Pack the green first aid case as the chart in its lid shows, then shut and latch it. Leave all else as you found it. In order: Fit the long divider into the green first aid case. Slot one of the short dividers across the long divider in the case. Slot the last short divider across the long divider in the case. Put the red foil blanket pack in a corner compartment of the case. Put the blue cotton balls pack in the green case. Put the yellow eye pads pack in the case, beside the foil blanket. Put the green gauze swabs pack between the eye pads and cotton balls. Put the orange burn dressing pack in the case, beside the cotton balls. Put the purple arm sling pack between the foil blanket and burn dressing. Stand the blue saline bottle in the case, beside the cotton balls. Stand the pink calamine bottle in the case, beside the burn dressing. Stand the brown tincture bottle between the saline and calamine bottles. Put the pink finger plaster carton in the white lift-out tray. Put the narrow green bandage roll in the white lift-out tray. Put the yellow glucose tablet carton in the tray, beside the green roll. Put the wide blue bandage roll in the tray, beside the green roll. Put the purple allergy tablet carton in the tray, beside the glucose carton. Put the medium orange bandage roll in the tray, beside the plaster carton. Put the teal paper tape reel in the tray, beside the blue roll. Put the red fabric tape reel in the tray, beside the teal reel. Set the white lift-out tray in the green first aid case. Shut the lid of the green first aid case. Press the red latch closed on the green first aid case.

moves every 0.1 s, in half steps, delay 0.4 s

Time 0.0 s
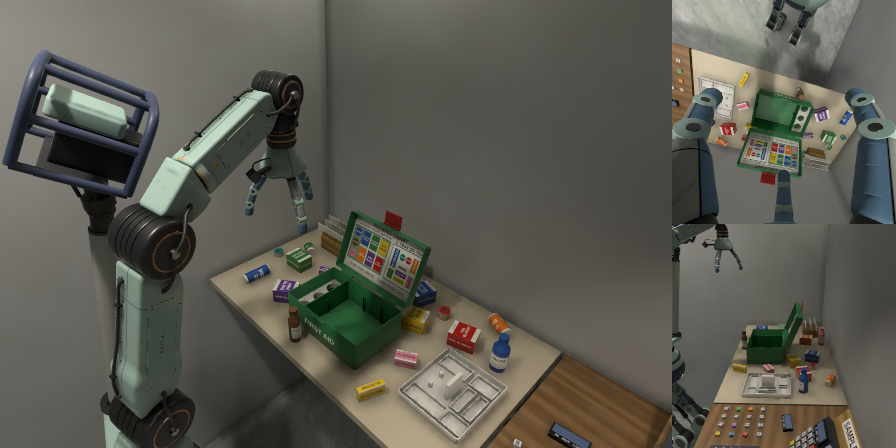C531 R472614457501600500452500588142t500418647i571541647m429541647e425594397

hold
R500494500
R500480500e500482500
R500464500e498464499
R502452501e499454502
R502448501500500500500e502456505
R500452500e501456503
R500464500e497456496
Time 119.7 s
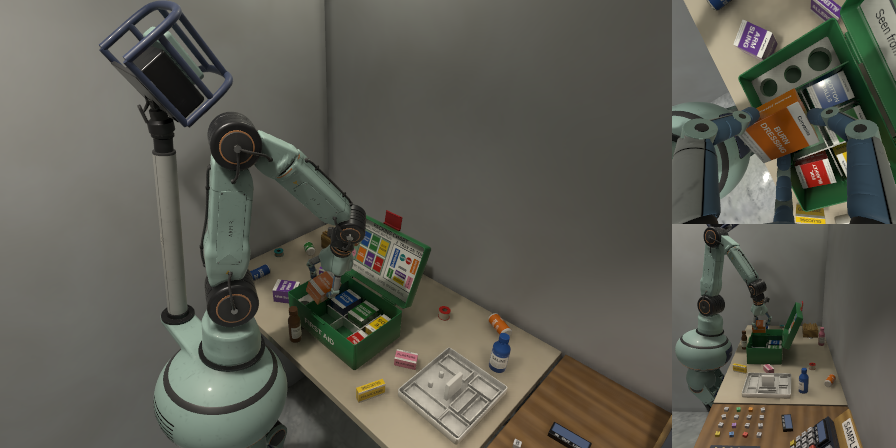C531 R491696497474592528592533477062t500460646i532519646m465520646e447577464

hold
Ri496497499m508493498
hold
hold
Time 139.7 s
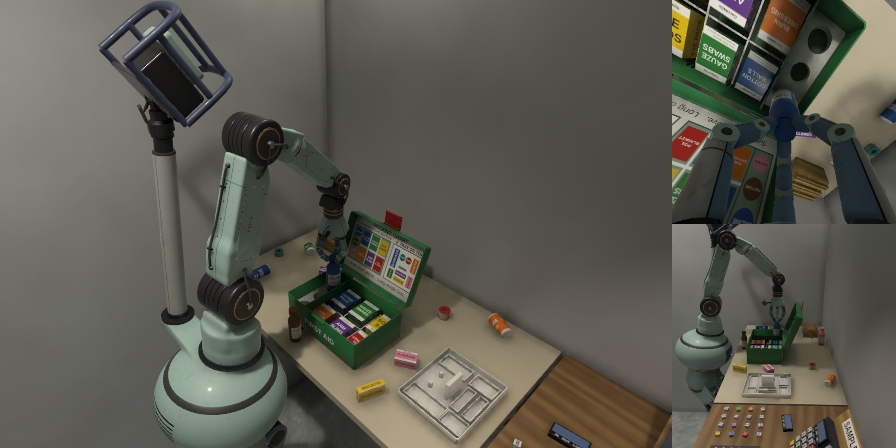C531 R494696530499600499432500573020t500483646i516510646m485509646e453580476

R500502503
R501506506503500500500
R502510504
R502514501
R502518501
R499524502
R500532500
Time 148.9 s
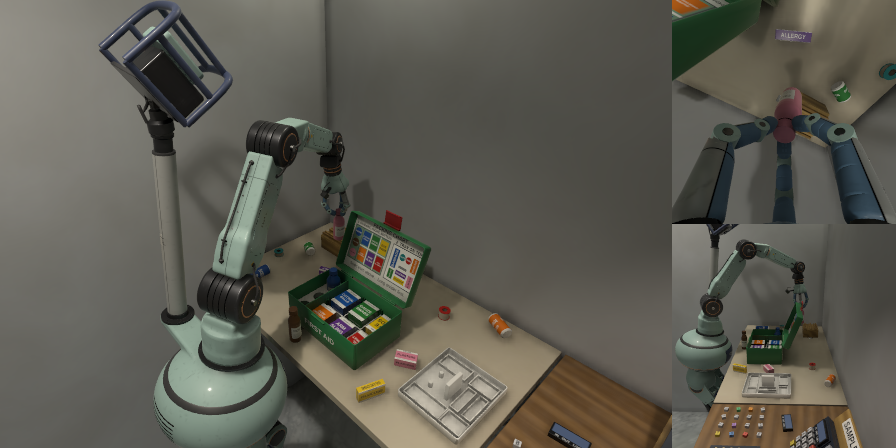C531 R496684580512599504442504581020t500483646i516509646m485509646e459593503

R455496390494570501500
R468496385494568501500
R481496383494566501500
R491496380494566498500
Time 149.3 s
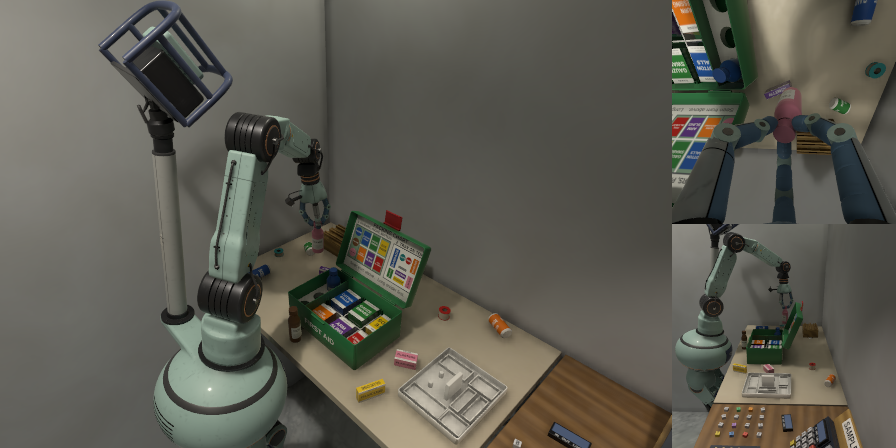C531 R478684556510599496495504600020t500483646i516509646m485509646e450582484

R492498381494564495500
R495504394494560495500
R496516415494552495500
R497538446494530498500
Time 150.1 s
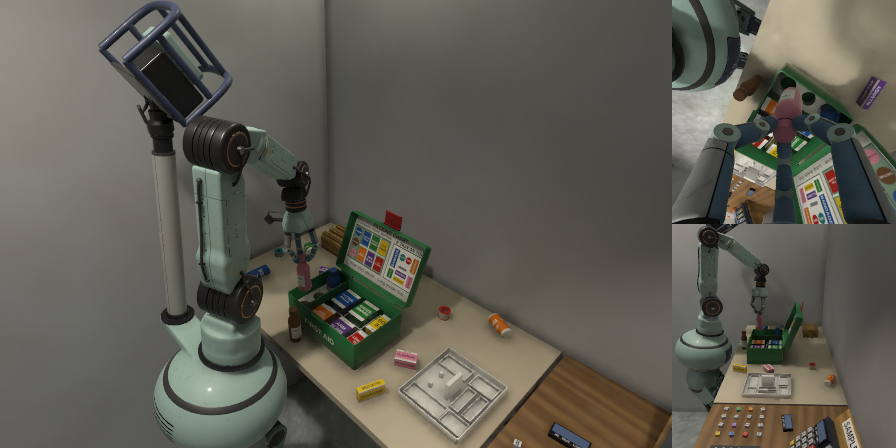C531 R471687512506599484573507568020t500483646i516509646m485509646e440576456

R500508500
hold
hold
hold
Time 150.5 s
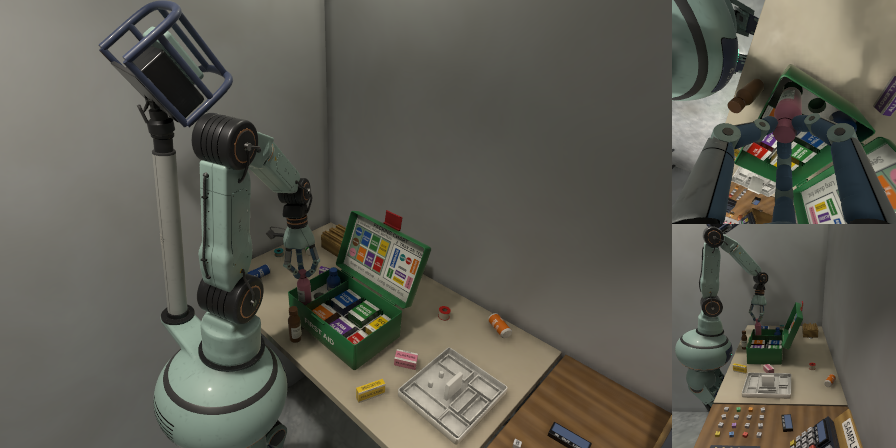C531 R471697511505598483574508567020t500483646i516509646m485509646e443576462

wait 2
R500504497503500502500
R500512497507500508500
R500518497
R498524499
R500532500i483491491m514491493
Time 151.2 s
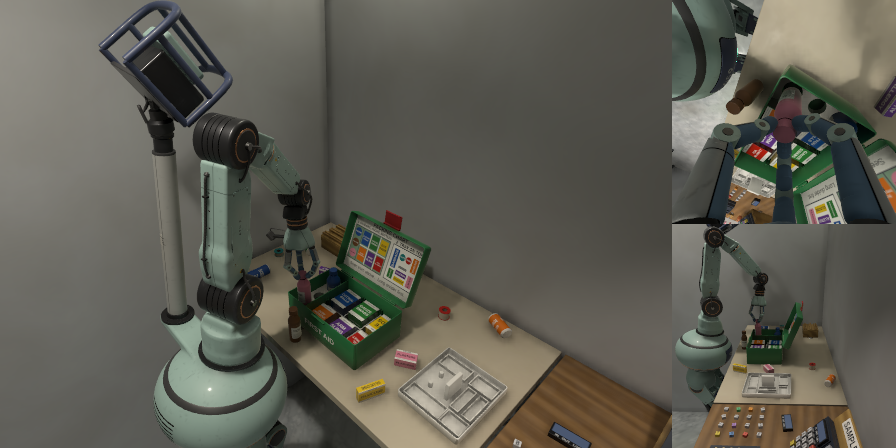C531 R471697510505599484574508567020t500483646i516509646m485509646e443576462

R502538501
R500538500
R500534500
R500520500
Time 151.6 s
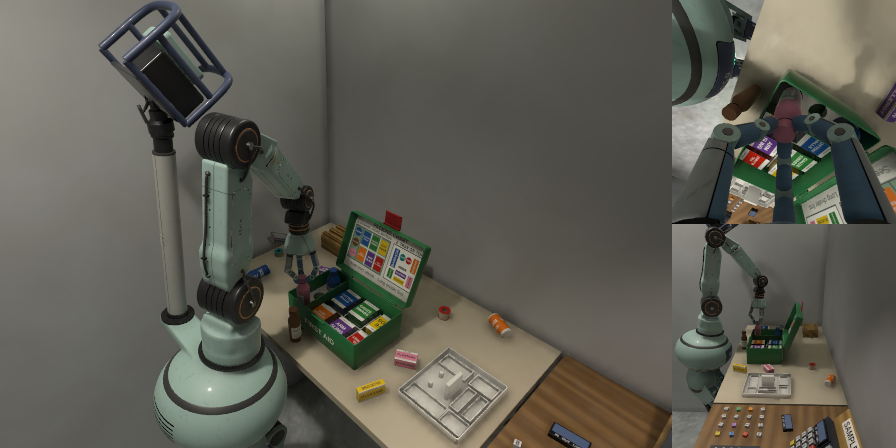C531 R471701510502599486574508567020t500483646i516509646m485509646e444576464

hold
hold
hold
Ri484490491m516492492
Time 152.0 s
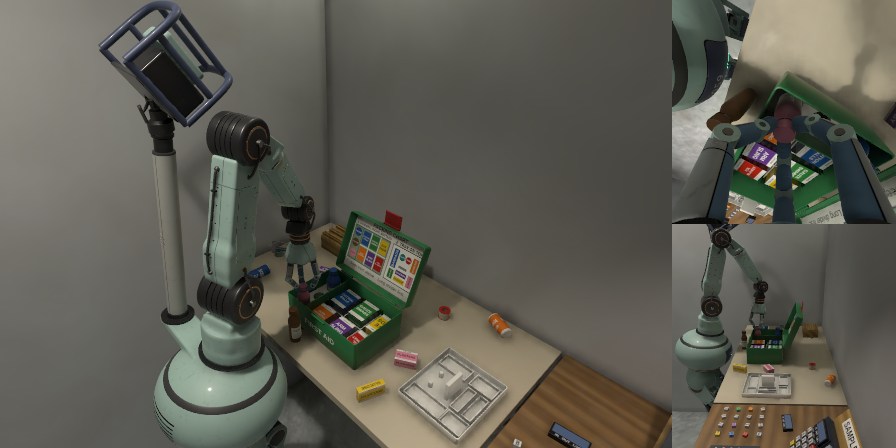C531 R471710510502599486574509567020t500483646i516510646m484509646e448578472

hold
hold
Rt500506497i492495496m508496496
Rt500499500i499500500m500499500
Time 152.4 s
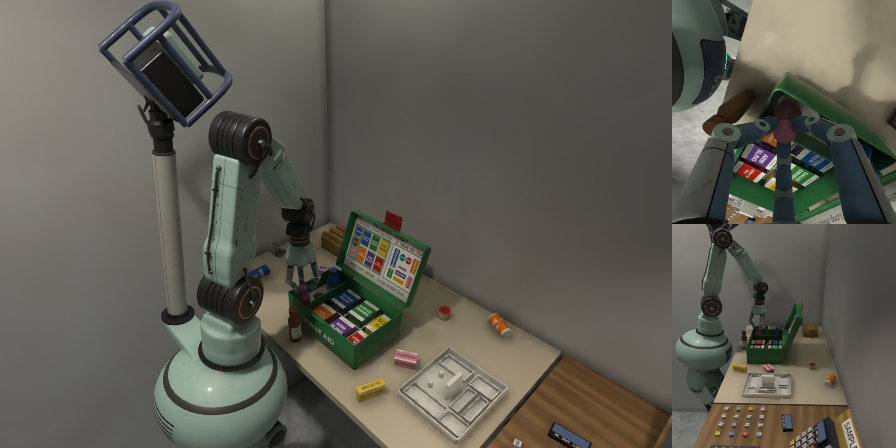C531 R471710510502599486574508567020t500483646i516510646m484509646e448578472

Rt500498500i502501500m498501500
Rt500496500i503502500m497502500
hold
Rm498501500
Rt500499500m499500500
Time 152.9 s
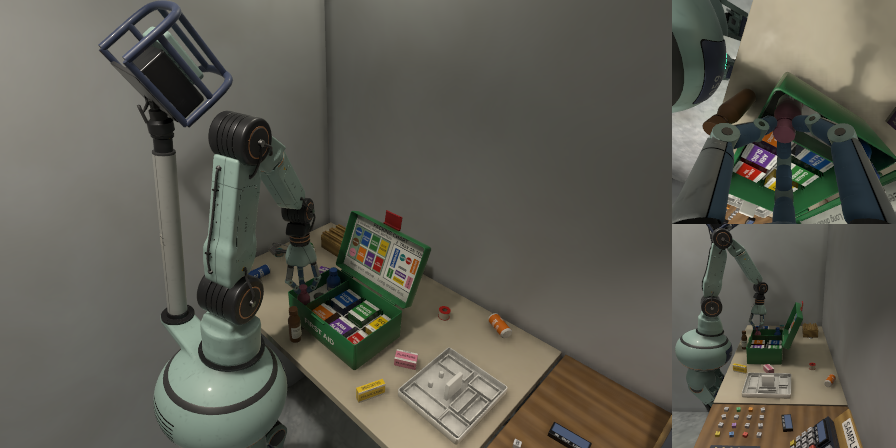C531 R471710510502599486574508567023t500481647i517510647m483510647e448578472

Rt500499500
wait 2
R499478502
R499454504
R499436502i500499500
R497426500
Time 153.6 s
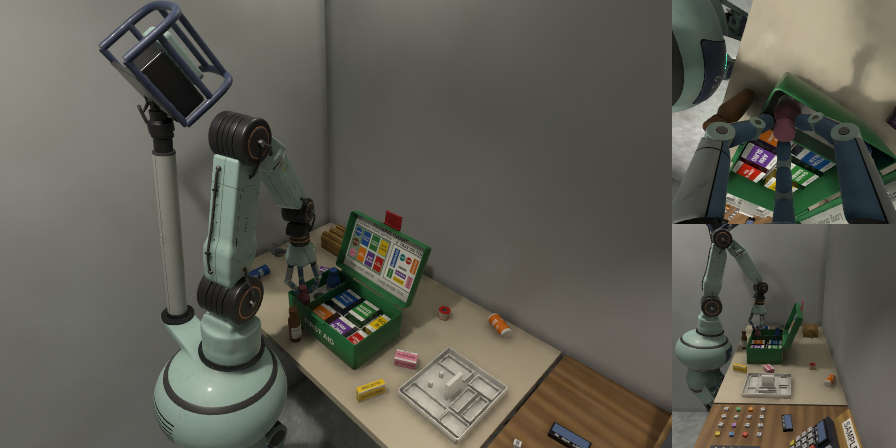C531 R471710510502599486574508567029t500478647i519512647m480511646e448578472

R500434500
R500454500
R502476501500500500500
hold
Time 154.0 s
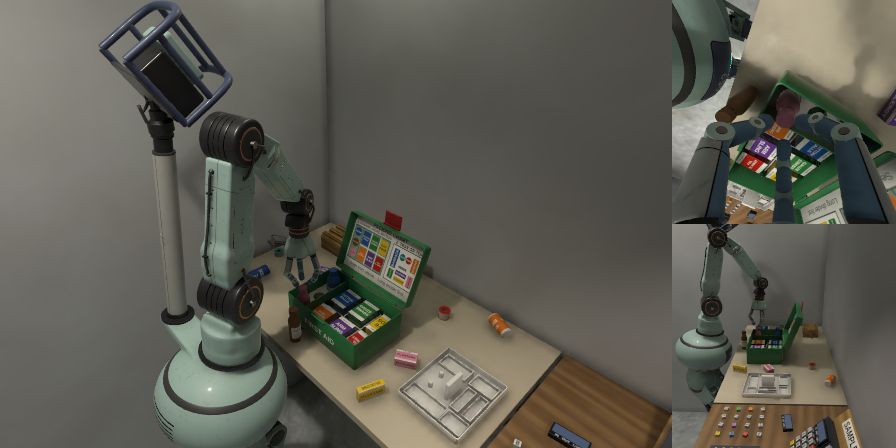C531 R471699511502599486574508567029t500478647i519512647m480511646e442576461

R500500500
hold
hold
B494495500
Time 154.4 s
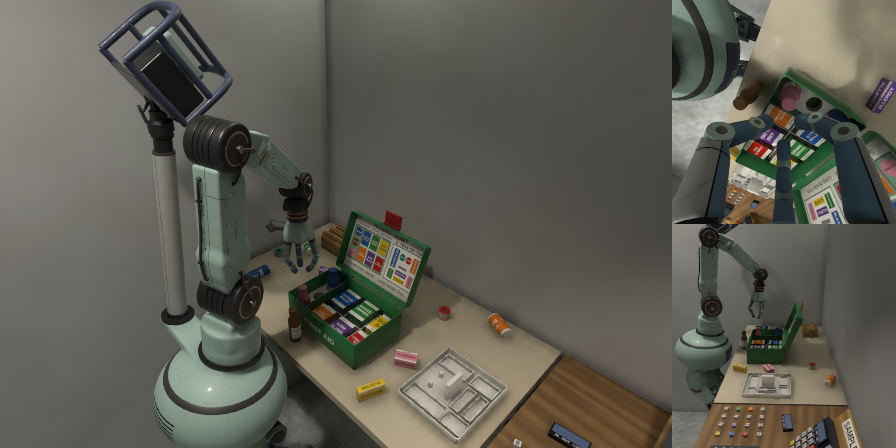C531 R471690511502599487573508567029t500478647i519511647m480511646e440576456

B484488500
B473480500
B466474500
B462470500
B462471500
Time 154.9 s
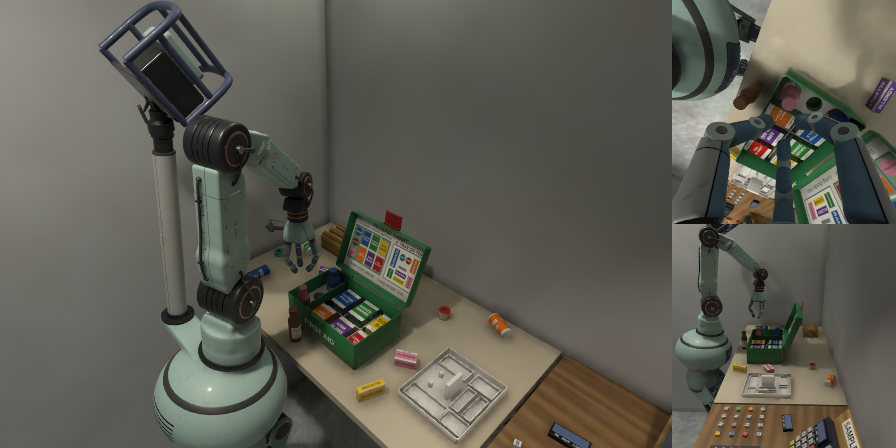C531 R471691510502599486573508567029t500478647i519511647m480511646e440576455

B465474500
B472479500
B482486500
B493494500
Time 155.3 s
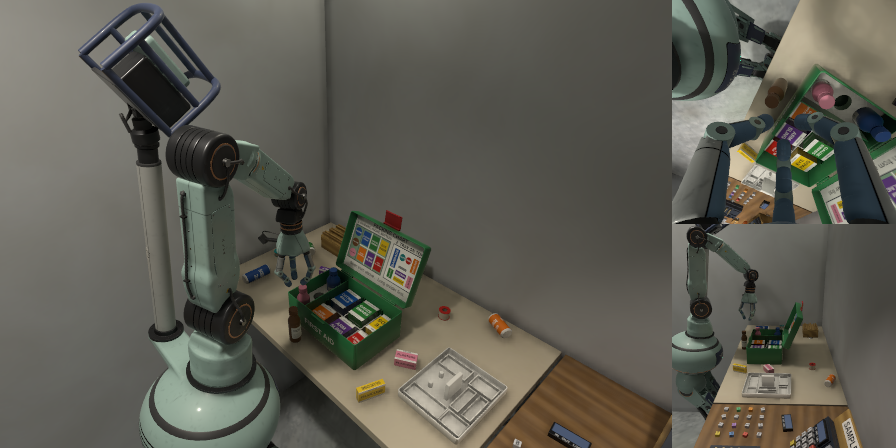C531 R467690490502599486573508567029t500478647i519511647m480511646e436576433

hold
hold
hold
hold
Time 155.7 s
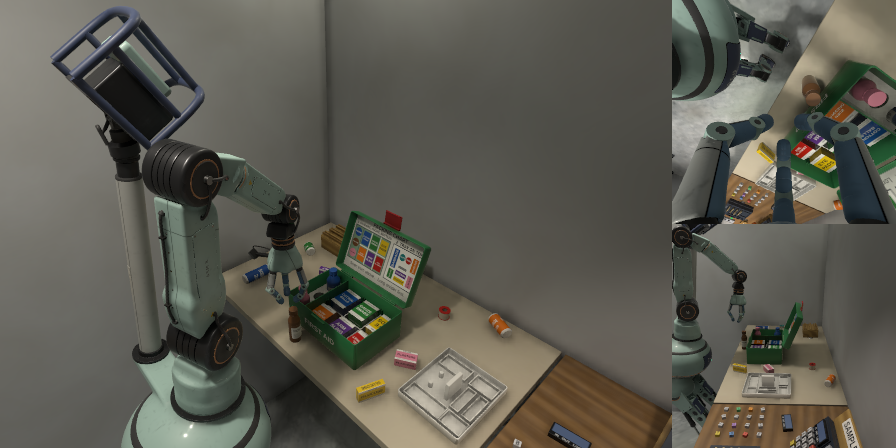C531 R465690476502599487573507567029t500478647i519511647m480511646e434576422

hold
hold
hold
R502508514504500501500t500493500i506503500m495504500
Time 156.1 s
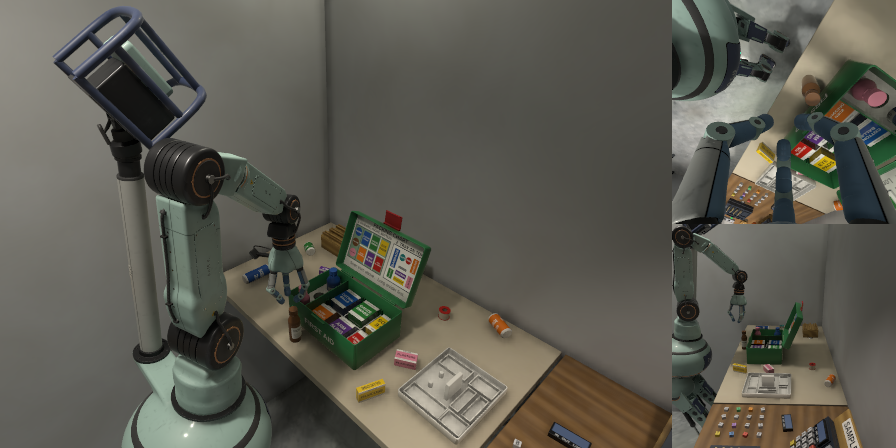C531 R465690477502599486573508567029t500478647i519511647m480511646e434576423

R503516528512500502500
R505522539516500502500t500495500i505503500
R505526542519502502500
R505530529514500501500m499500500
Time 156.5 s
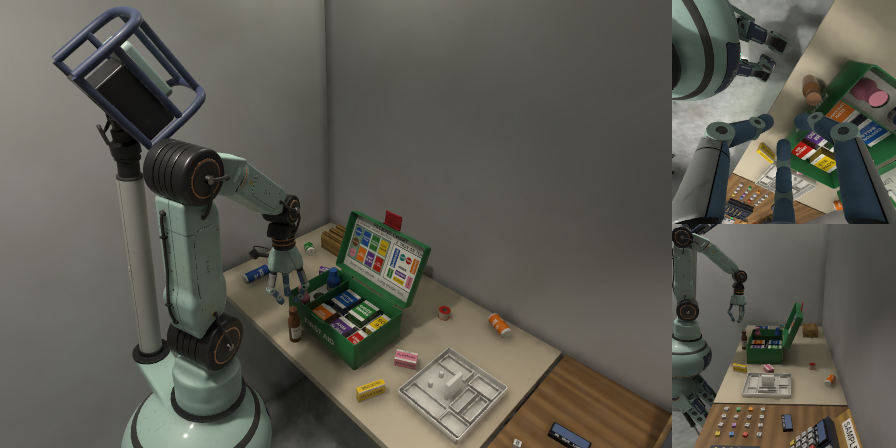C531 R465691477502599487573507567029t500477647i519511647m480511646e434576424

R503528515
R501516506
hold
hold
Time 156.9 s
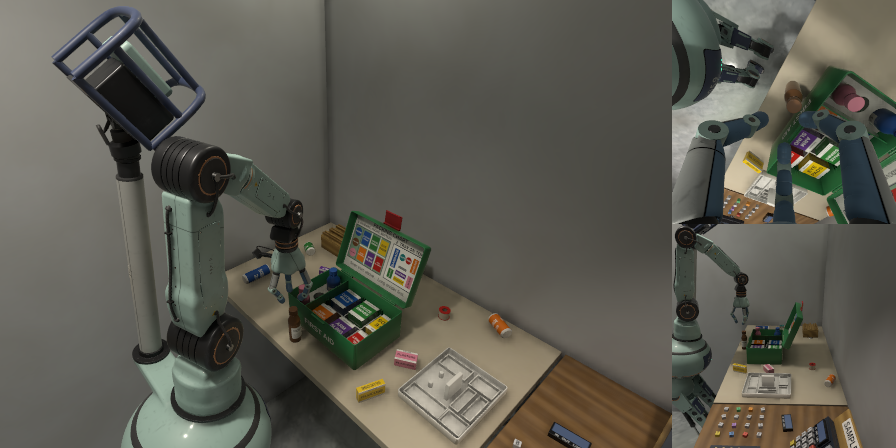C531 R466695485500600497574502567041t500471647i525514647m476515646e436576427

hold
hold
R500518500
R498534499502502501500
